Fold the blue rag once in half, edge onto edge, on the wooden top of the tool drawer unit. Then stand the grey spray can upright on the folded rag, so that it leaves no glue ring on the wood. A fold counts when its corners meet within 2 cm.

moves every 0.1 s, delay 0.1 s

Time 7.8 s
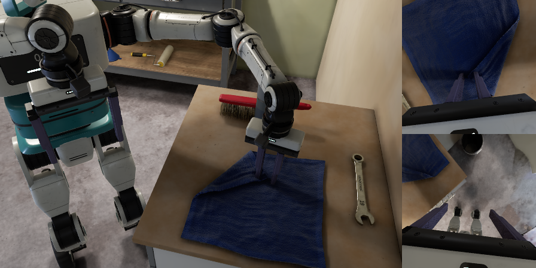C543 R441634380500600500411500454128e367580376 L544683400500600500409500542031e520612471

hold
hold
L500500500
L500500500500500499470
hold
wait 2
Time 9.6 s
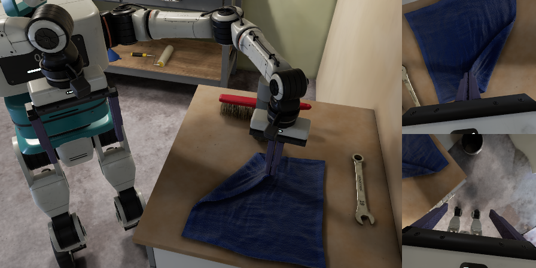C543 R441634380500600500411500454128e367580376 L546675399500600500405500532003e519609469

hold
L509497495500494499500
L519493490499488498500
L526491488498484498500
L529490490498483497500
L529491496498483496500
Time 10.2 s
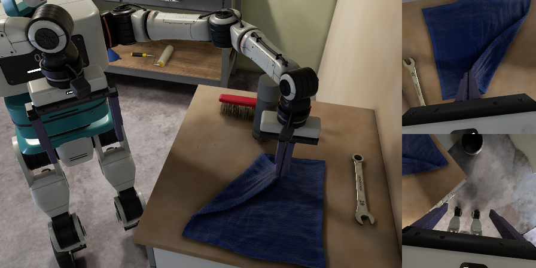C543 R441634380500600500411500454128e367580376 L554672395502600498401502514003e516608460

L529494502497482496500
L529497510496482496500
L528498515496483496500
L527498518496483497500e506497515
L525498520497483498500e504497514
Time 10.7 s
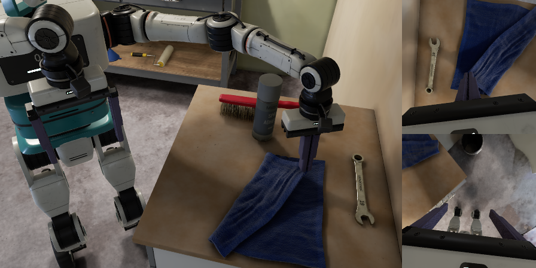C543 R441634380500600500411500454128e367580376 L568669398509599494402508485003e516608461

L524499523497483498500e506499515
L522500525498483499500e505500515
L519500523498485500500
L514500519498488501500
L508500511499493500500
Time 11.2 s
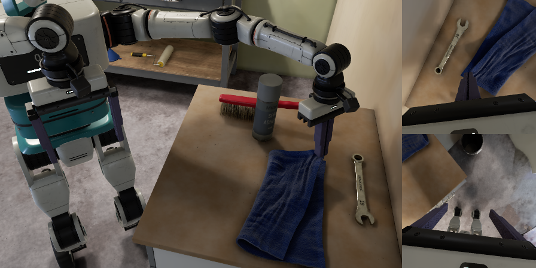C543 R441634380500600500411500454128e367580376 L581669411513599492412508453003e519608469

L503500504
L500500500501500500500
hold
hold
hold
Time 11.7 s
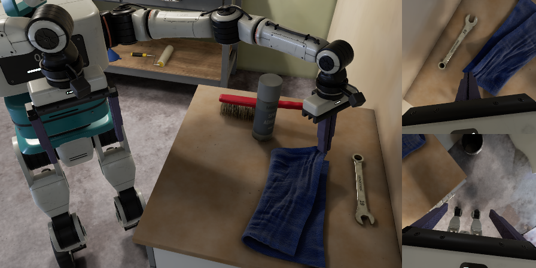C543 R441634380500600500411500454128e367580376 L582669413513599493414508450003e519608469

hold
hold
L507504503498499497500
L514509506497499495500
L515516507497500496500
L512521504499501498516
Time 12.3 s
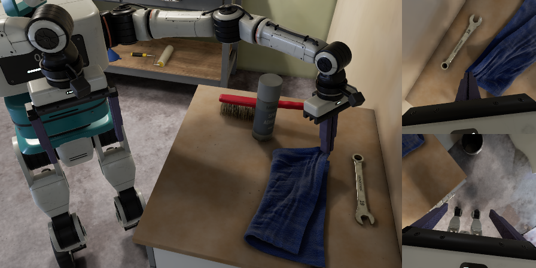C543 R441634380500600500411500454128e367580376 L587673415518598490415510449003e520610473

L508522502
L505518501
L503510501
hold
hold
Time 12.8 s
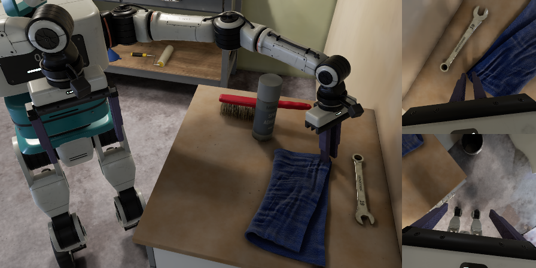C543 R441634380500600500411500454128e367580376 L589680416518598490414511449019e520614472

hold
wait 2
L499488499
L497477495499499499511
L491474483497496498500
L485479472496493497500
